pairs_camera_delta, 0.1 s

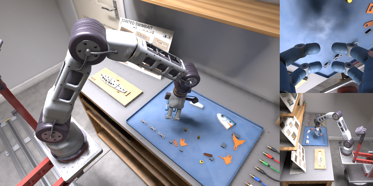R 144 99 891, -16 66 73, -9 73 -68, 17, tips 19 -17 130, 18 16 131, -18 16 131, -18 -16 131. Base. Camera 806, -9 -69 -72

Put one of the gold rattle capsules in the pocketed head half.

position x=+38 y=+26 z=-21 rotation rx=-0.3 ry=+0.1 rz=-0.4 grip=+1 thumb thumb_x=+0 thumb_y=+0 thumb_z=+0 index index_x=+0 index_y=+0 index_z=+0 middle middle_x=+0 middle_y=-1 middle_z=+0 ring ring_x=+0 ring_y=+0 ring_z=+0
